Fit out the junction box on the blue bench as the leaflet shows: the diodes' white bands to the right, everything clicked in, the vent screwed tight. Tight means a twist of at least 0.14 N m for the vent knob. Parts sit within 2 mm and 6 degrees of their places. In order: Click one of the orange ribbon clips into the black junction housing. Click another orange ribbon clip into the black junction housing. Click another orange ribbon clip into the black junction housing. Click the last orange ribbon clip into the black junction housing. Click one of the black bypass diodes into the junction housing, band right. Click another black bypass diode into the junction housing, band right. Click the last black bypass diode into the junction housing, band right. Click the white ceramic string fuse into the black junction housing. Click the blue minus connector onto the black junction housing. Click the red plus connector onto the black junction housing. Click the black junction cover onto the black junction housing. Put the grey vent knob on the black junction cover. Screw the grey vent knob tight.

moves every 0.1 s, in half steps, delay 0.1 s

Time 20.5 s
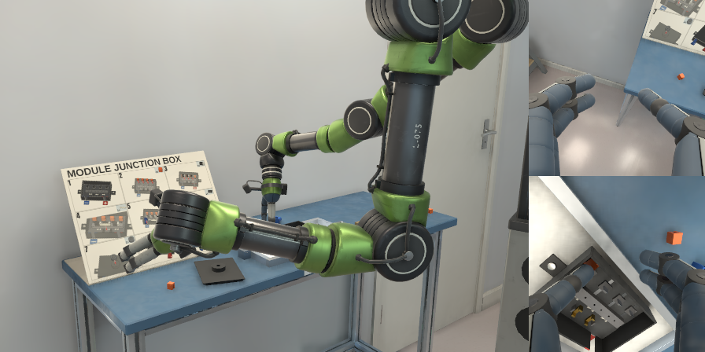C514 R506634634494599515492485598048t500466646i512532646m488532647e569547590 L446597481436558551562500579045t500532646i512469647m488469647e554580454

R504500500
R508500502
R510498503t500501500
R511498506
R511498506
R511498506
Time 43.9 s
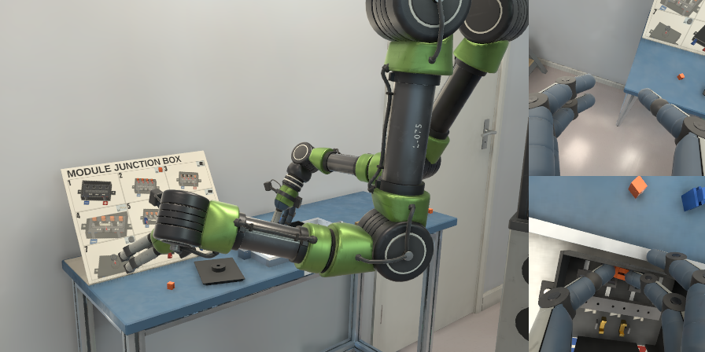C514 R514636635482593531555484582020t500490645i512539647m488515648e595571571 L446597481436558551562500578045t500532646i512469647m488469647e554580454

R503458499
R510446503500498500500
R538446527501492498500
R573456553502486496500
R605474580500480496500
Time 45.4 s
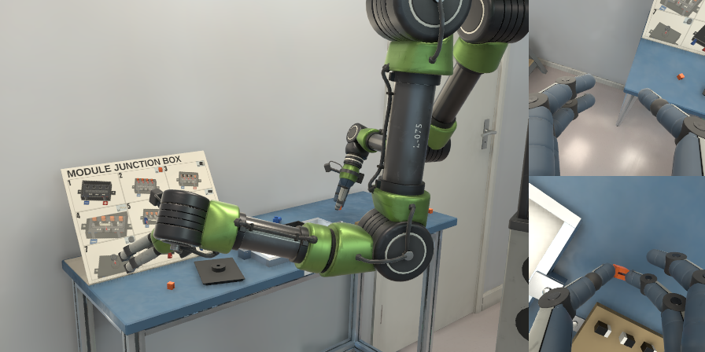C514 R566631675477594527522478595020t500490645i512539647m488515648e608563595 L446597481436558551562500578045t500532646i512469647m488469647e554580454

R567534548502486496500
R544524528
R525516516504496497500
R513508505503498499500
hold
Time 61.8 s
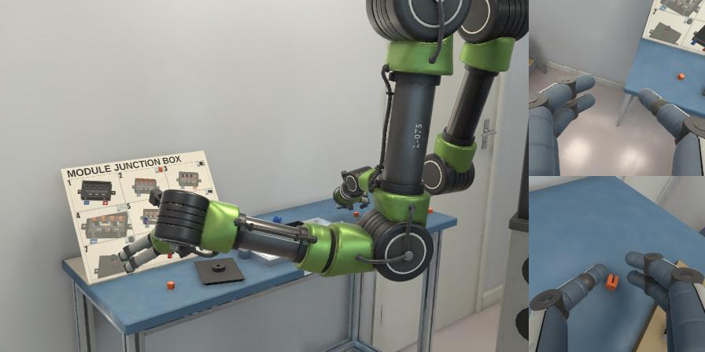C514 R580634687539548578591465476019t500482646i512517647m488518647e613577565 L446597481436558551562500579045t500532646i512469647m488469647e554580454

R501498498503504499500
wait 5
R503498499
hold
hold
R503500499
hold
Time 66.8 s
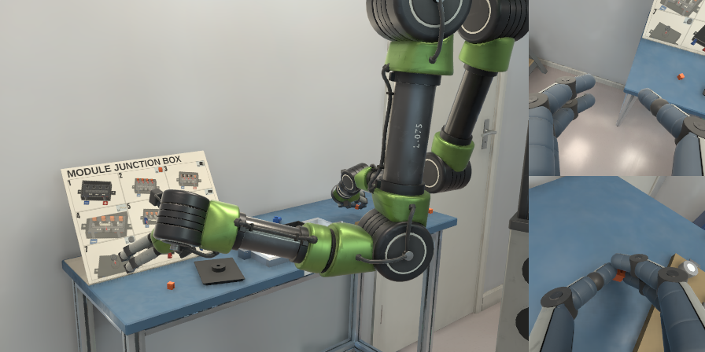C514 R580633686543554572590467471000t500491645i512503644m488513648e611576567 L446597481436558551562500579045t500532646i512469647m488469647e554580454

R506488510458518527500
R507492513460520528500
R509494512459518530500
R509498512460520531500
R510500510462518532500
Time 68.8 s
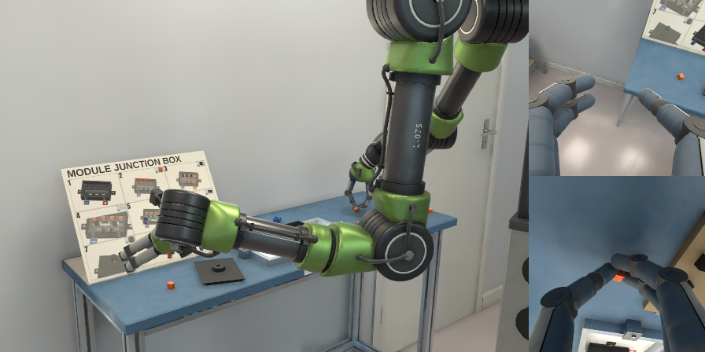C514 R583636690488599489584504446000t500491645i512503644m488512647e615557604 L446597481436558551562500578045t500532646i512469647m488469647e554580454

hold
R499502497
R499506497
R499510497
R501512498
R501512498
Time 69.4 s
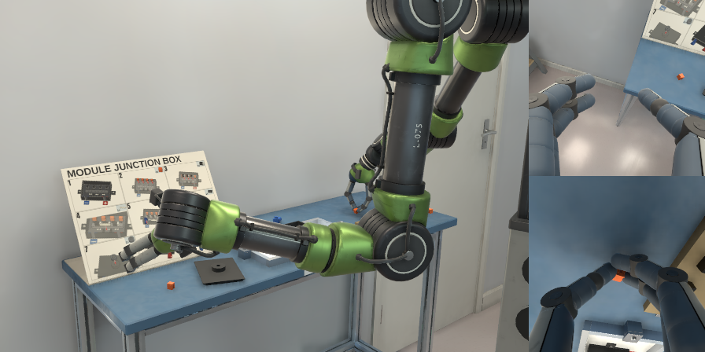C514 R582637690488599489584504446000t500491645i512503644m488512647e615556605 L446597481436558551562500578045t500532646i512469647m488469647e554580454

R500512496
hold
hold
hold
hold
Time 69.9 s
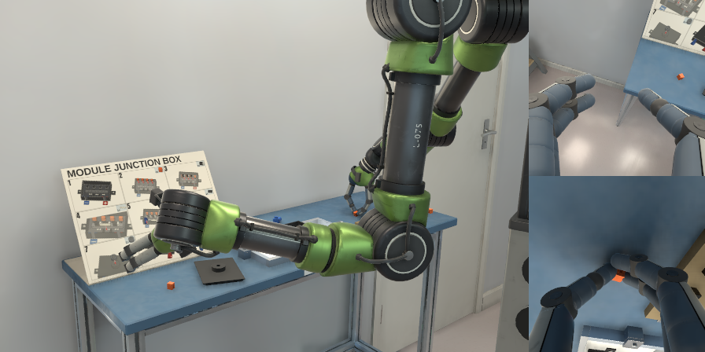C514 R582640690488599489584504446000t500491645i512503644m488512647e615555606 L446596481436558551562500578045t500532646i512469647m488469647e554580454

R501498498
Rt500502499m500494498
Rt500500501m500499500
Rt500499500i500502500m500502500
Rt500498500i500504501m500503500
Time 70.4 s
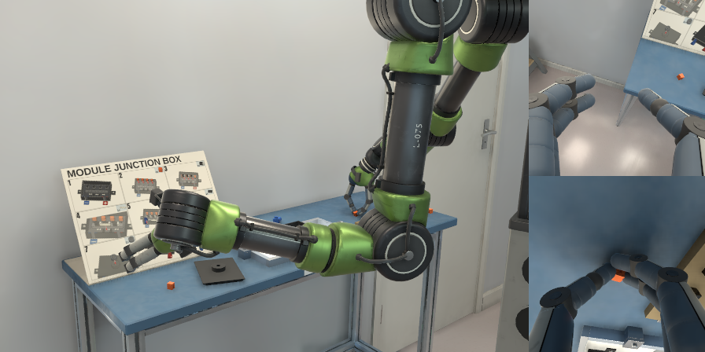C514 R582640690488599489584504446000t500490646i512503644m488513647e615555606 L446597481436558551562500578045t500532646i512469647m488469647e554580454

Rt500497499i500505500m500504499
Rt500492500i500510501m500506500
Ri500510502m500503500
Ri500508502m500501500
Ri500505501
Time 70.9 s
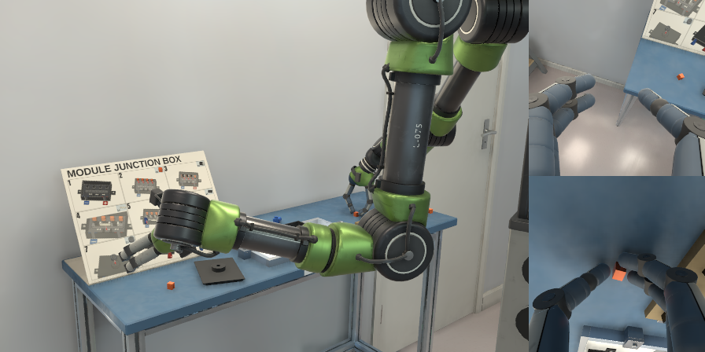C514 R582640690488599489584504446015t500483645i512512645m488519647e615555606 L446597481436558551562500579045t500532646i512469647m488469647e554580454

hold
Rm500499500
R501494498
R501488498
R502480496
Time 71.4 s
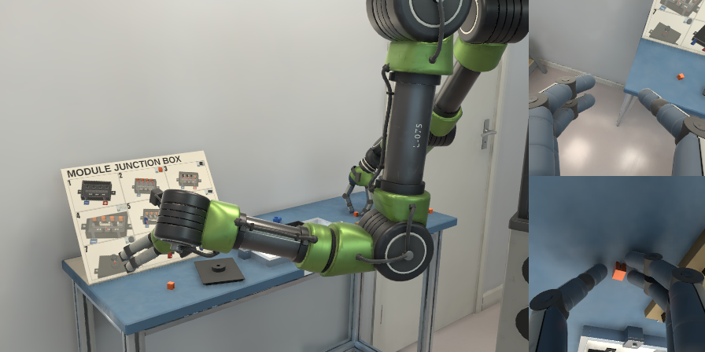C514 R582640690488599489584504446019t500481646i512517646m488518647e615555606 L446597481436558551562500579045t500532646i512469647m488469647e554580454

R500472496
R500468496
R499470497
hold
hold
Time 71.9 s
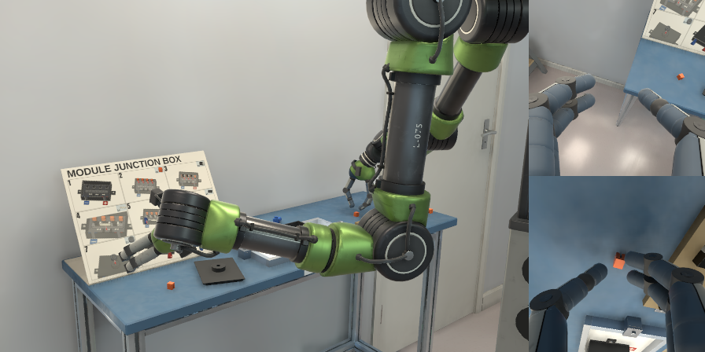C514 R582634690488599489584504446019t500481646i512517646m488518647e615557604 L446596481436558551562500579045t500532646i512469647m488469647e554580454

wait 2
R502494496 L501496498
R502482496e500484500 L501484498e498484499
R502464496e499466502 L501466498e498466499
R501446498e499450502 L502448496e498450499
R501434498e498448499 L502436496e496446500
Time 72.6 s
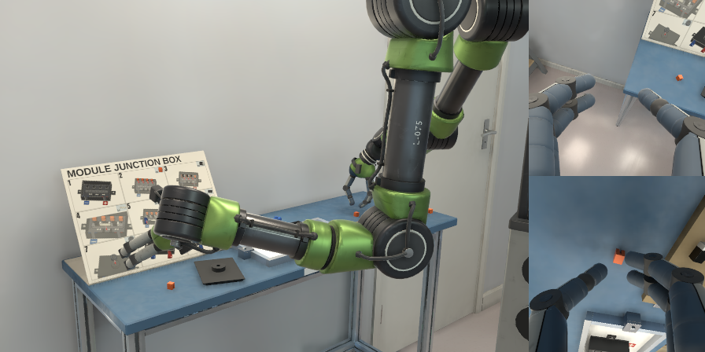C514 R582632690488599489584504446019t500481646i512517646m488518647e615556603 L446594481436558551562500579045t500532646i512469647m488469647e554578454

R501434498e499448497 L502436496e496448500
R501442498e498448499 L499444497e496448500
R501446498e499448502 L499448497e498448499
R501448498e499448502 L501450498e498448499
R501450498e499448502 L501452498e500448500
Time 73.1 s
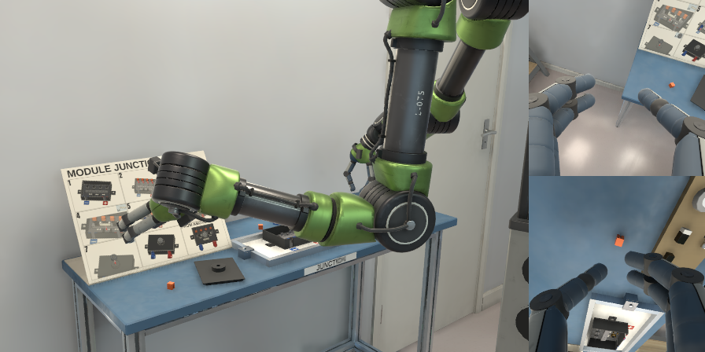C514 R582619690488599489584504446019t500481646i512517646m488518647e615545603 L446581481436558551562500579045t500532646i512469647m488469647e554566454

R502460496e498446504 L502460496e502450501
R502474496e497458505 Le502462501
L502490496
hold
hold
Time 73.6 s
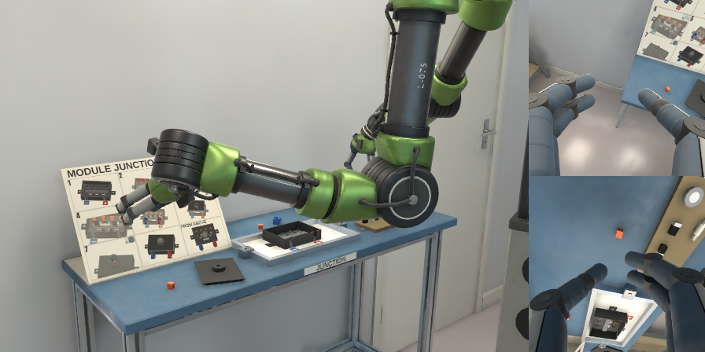C514 R583612690488599489584504446019t500481646i512517646m488518647e615535603 L446574481436558551562500578045t500532646i512469647m488469647e554557454

hold
hold
hold
B505499495
B515498485
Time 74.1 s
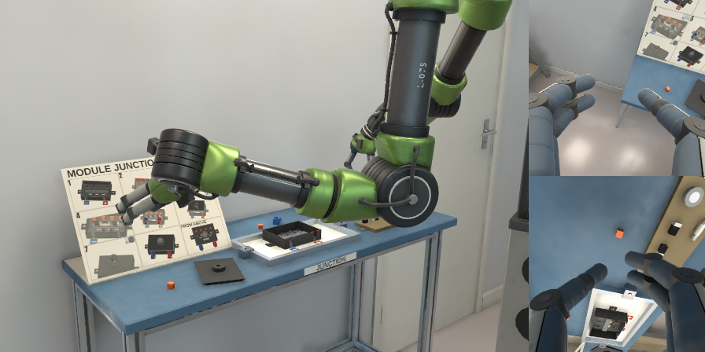C514 R583612690488599489584504446019t500481646i512517646m488518647e615535603 L446574481436558551562500578045t500532646i512469647m488469647e554557454

B528497474
B538495464
R492506507 B546494457
B551493452
B553492450
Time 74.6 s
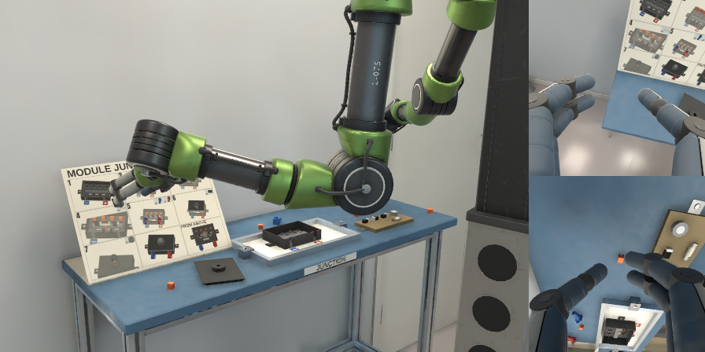C514 R594611703487599491577504437019t500481646i512517646m488518647e616535613 L434574512442558558571500571045t500532646i512469647m488469647e541557470

B551492451
B546493456
B539495463
B529496472
B517498483
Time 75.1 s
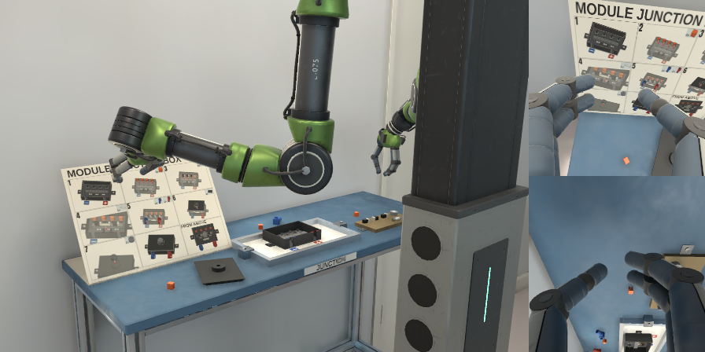C514 R611612721486599492567504425019t500481646i512517646m488518647e620536627 L424574557452558566581500559045t500532646i512469647m488469647e522557500

hold
hold
hold
hold
hold
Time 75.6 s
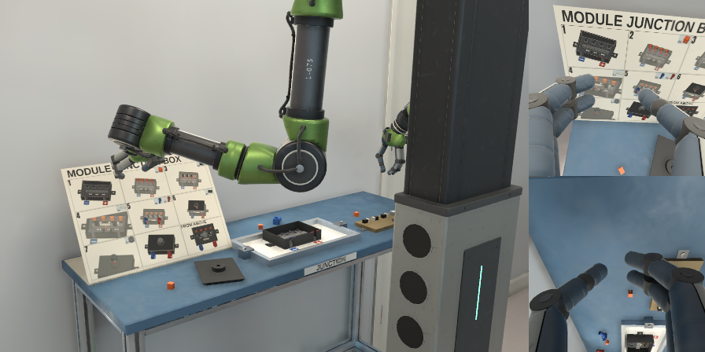C514 R615611722485599493565504424019t500481646i512517646m488518647e621536630 L424574561453557567582500557045t500532646i512469647m488469647e519557505

hold
hold
hold
hold
hold
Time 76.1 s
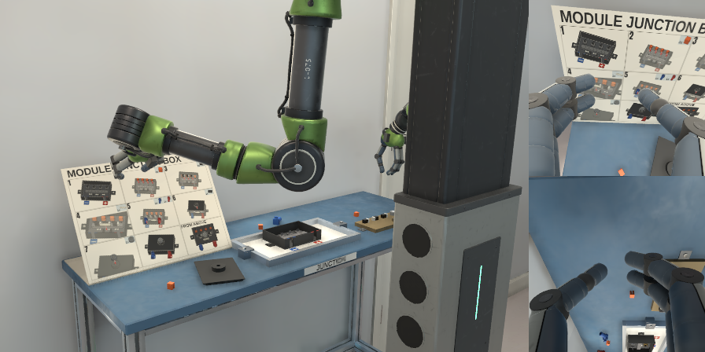C514 R614612723486599493565504424019t500481646i512517646m488518647e620535630 L423574562453558567582500557045t500532646i512469647m488469647e519557505

hold
hold
R490494488500480498500t500499500i500502501m500501500
R478488477499456496500
R465488460500432492500i500501500
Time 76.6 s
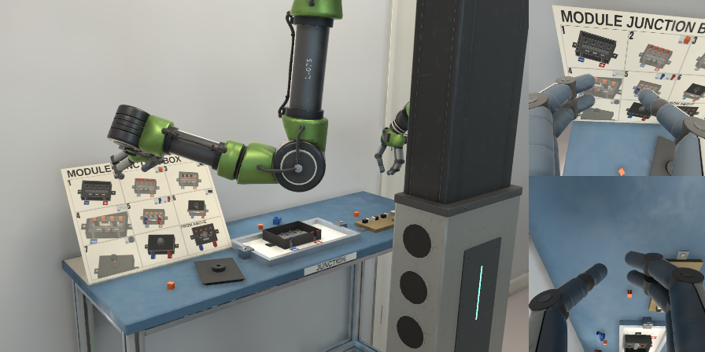C514 R613611722487599492569504428020t500481646i512518647m488518647e620535630 L423574562453558567582500557045t500532646i512469647m488469647e519557505

R457494450502416490500
R453502443502406490500
R453508443502402490500
R453514443504402491500
R453520443506402493500
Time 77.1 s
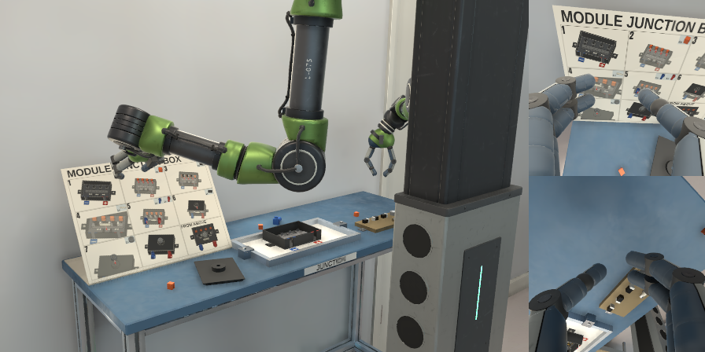C514 R605611711501599490599498484021t500480646i512518646m488519647e616536630 L423574562453558567582500557045t500532646i512469647m488469647e519557505

R454524444506402493500
R454526444507402493500
R456530444507402495500
R458534446509402496500
R460538449509402498500
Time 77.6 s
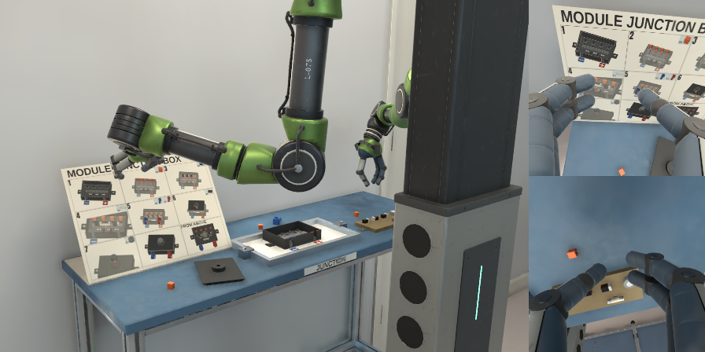C514 R595617700510600500584492554021t500480646i512518646m488519647e609539626 L423574562453558567582500557045t500532646i512469647m488469647e519557505

R461542451510402500500
R465546454508402502500
R468546459510404502500
R475546464508412502500
R481542472507424504500
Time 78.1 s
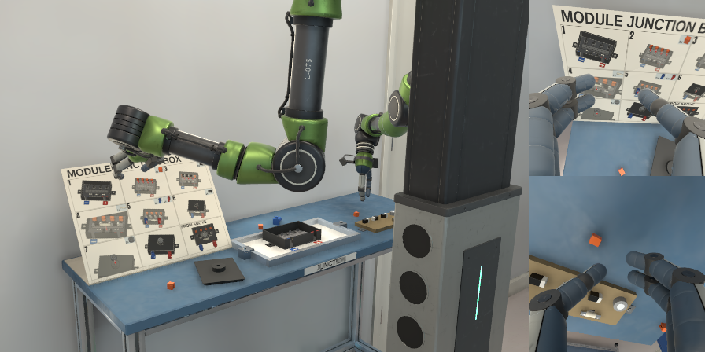C514 R587627690505599513526486595021t500480646i512518646m488519647e603544619 L423574562453558567582500557045t500532646i512469647m488469647e519557505

R486534479505442503500
R491526486504458503500
R496516491502476502500
hold
R500500498500496500500
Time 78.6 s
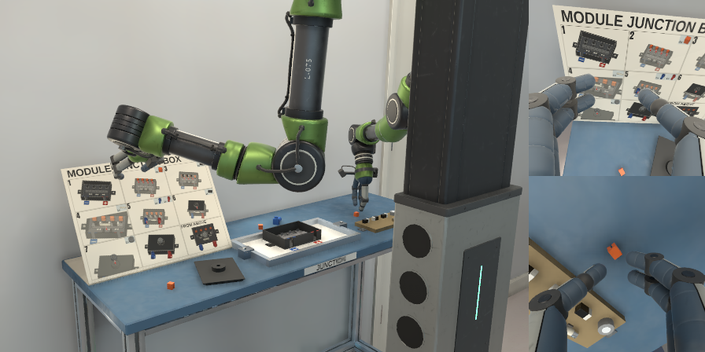C514 R584634687497599517491483598021t500480646i512518646m488519647e601545616 L423574562453558567582500557045t500532646i512469647m488469647e519557505

hold
R500498498
R500500498
R498512500
R495524503
R495528503
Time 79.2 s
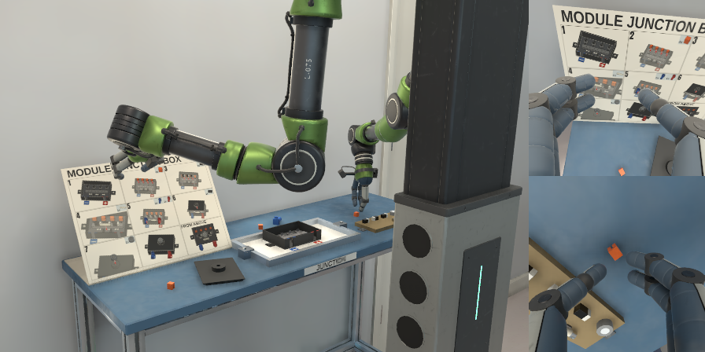C514 R584634687497599517490483598021t500480646i512518646m488519647e601545616 L423574562453558567582500557045t500532646i512469647m488469647e519557505

R496524501
R498516498
R500512498
hold
hold
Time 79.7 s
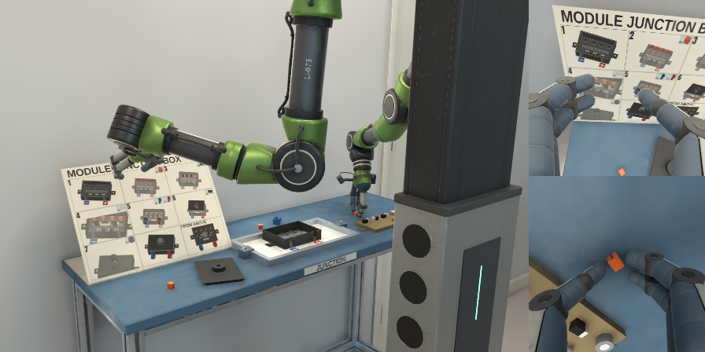C514 R583640688497599517490483598021t500480646i512518646m488519647e600542620 L423574562453558567582500557045t500532646i512469647m488469647e519557505

hold
hold
Rt500505500i500495500m500494499
hold
Rt500505500i500495500m500494500
R502498498t500505500i500495500m500495500
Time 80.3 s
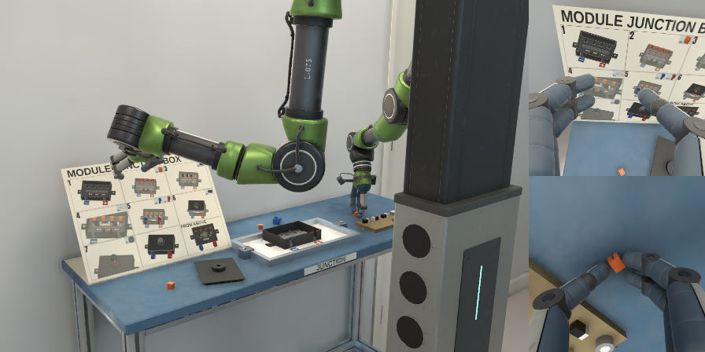C514 R583640688497599517490483598012t500485646i512514647m488514646e600542621 L423574562453558567582500557045t500532646i512469647m488469647e519557505

Rt500505500i500495500m500495500
Rt500505500i500495500m500495500
Rt500499500i500500499m500495500
Rt500502499i500498499m500497500
Rt500505498i500495498m500498499
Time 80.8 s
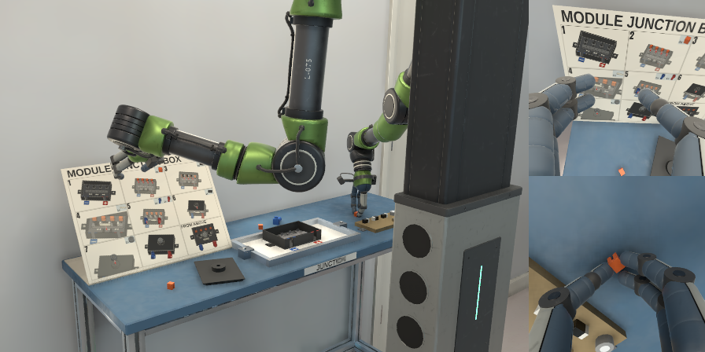C514 R583640688497599517490483598005t500487646i512512647m488507647e600542621 L423574562453558567582500557045t500532646i512469647m488469647e519557505

Rt500509497i500493498m500497498
Rt500510496i500491497m500496497
hold
Rt500507497i500489496
R500500498m500499500
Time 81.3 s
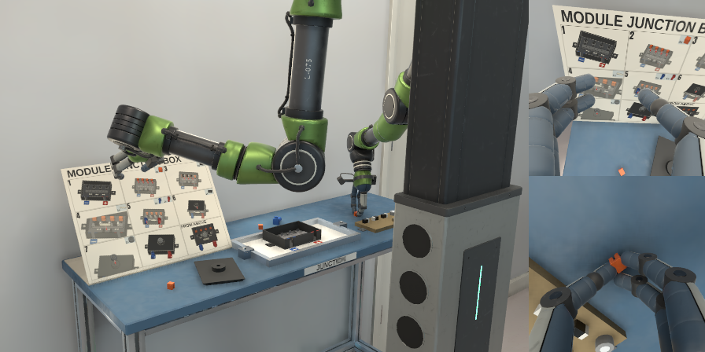C514 R583640688497599517490483598000t500491645i512513647m488503644e600542621 L423574562453558567582500557045t500532646i512469647m488469647e519557505

hold
hold
hold
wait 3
R500496498
R500492498
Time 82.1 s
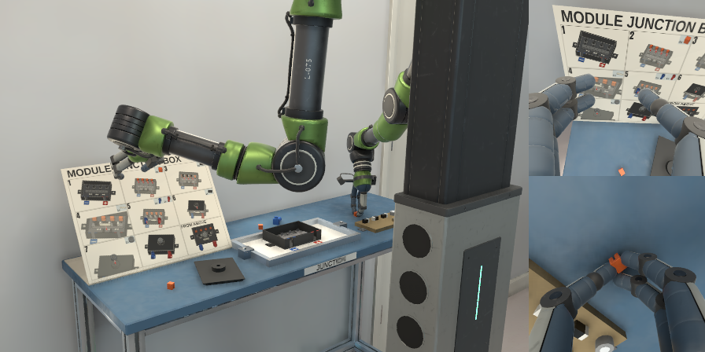C514 R583640688497599517490483598000t500491645i512513647m488503644e600542621 L423574562453558567582500557045t500532646i512469647m488469647e519557505

R500488498
R500482498
R503476496
R502468498
R502468498
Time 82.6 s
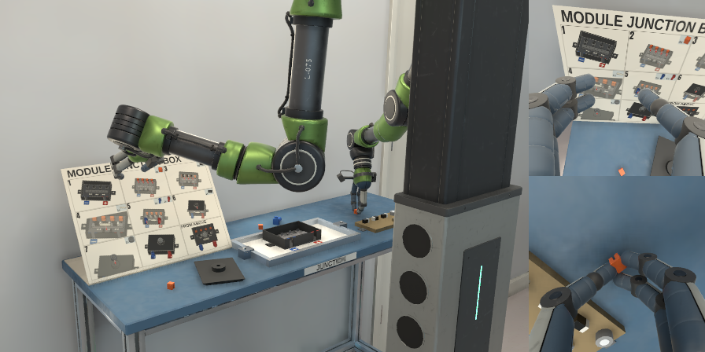C514 R583637688497599517490483598000t500491645i512513647m488503644e600543619 L423574562453558567582500557045t500532646i512469647m488469647e519557505

hold
hold
hold
Rt500506498i500488495
hold
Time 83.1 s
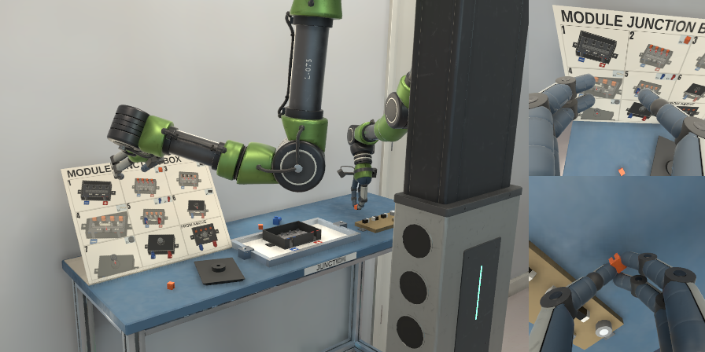C514 R584634688497599517490483598000t500491645i512513647m488503644e601545617 L423574562453558567582500557045t500532646i512469647m488469647e519557505

R491492492
R478482479502500500500
R456472458506500501500
R430468434507500504500
R409468416509500504500
